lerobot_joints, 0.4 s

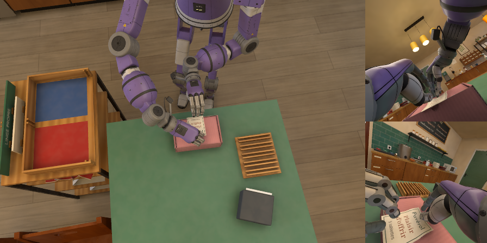R joints 84 14 -79 55 123 -42 -51, 561 101 927, -14 43 -89, 41 84 35, 4, tips 16 37 125, 21 56 126, 4 56 125, -13 56 122. L joints 22 10 -50 104 -86 -71 87, 476 64 947, 83 27 -49, -45 -21 -87, 14, tips 15 -33 124, 21 -62 125, 4 -62 125, -13 -63 121. Torso joints 480. Base. Camera 888 125 2005, -33 -9 -94, -20 98 -2
{"right_j1.pos": 84.3, "right_j2.pos": 13.9, "right_j3.pos": -78.9, "right_j4.pos": 55.0, "right_j5.pos": 123.1, "right_j6.pos": -42.2, "right_j7.pos": -50.6, "right_grip.pos": 4, "right_thumb_x.pos": 16.1, "right_thumb_y.pos": 37.4, "right_thumb_z.pos": 124.6, "right_index_x.pos": 20.8, "right_index_y.pos": 55.8, "right_index_z.pos": 125.7, "right_middle_x.pos": 3.9, "right_middle_y.pos": 56.2, "right_middle_z.pos": 125.2, "right_ring_x.pos": -12.9, "right_ring_y.pos": 56.3, "right_ring_z.pos": 121.9, "left_j1.pos": 22.2, "left_j2.pos": 10.3, "left_j3.pos": -49.7, "left_j4.pos": 104.3, "left_j5.pos": -86.4, "left_j6.pos": -70.6, "left_j7.pos": 87.4, "left_grip.pos": 15, "left_thumb_x.pos": 14.8, "left_thumb_y.pos": -32.5, "left_thumb_z.pos": 123.8, "left_index_x.pos": 21.2, "left_index_y.pos": -61.9, "left_index_z.pos": 125.0, "left_middle_x.pos": 4.2, "left_middle_y.pos": -61.9, "left_middle_z.pos": 125.1, "left_ring_x.pos": -12.9, "left_ring_y.pos": -62.5, "left_ring_z.pos": 121.5, "t1.pos": 479.9, "forward.pos": 0.0, "left.pos": 0.0, "turn_left.pos": 0.0}

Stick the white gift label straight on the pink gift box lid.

{"right_j1.pos": 83.9, "right_j2.pos": 13.5, "right_j3.pos": -78.7, "right_j4.pos": 53.9, "right_j5.pos": 123.0, "right_j6.pos": -42.5, "right_j7.pos": -51.5, "right_grip.pos": 16, "right_thumb_x.pos": 6.1, "right_thumb_y.pos": 26.4, "right_thumb_z.pos": 125.6, "right_index_x.pos": 20.8, "right_index_y.pos": 55.8, "right_index_z.pos": 125.7, "right_middle_x.pos": 3.9, "right_middle_y.pos": 56.3, "right_middle_z.pos": 125.2, "right_ring_x.pos": -12.9, "right_ring_y.pos": 56.2, "right_ring_z.pos": 121.9, "left_j1.pos": 21.6, "left_j2.pos": 11.6, "left_j3.pos": -50.5, "left_j4.pos": 101.5, "left_j5.pos": -87.5, "left_j6.pos": -69.7, "left_j7.pos": 88.9, "left_grip.pos": 16, "left_thumb_x.pos": 14.8, "left_thumb_y.pos": -31.7, "left_thumb_z.pos": 123.7, "left_index_x.pos": 21.1, "left_index_y.pos": -61.2, "left_index_z.pos": 125.0, "left_middle_x.pos": 4.2, "left_middle_y.pos": -62.0, "left_middle_z.pos": 125.0, "left_ring_x.pos": -12.9, "left_ring_y.pos": -62.6, "left_ring_z.pos": 121.5, "t1.pos": 479.4, "forward.pos": 0.1, "left.pos": 0.2, "turn_left.pos": 0.0}
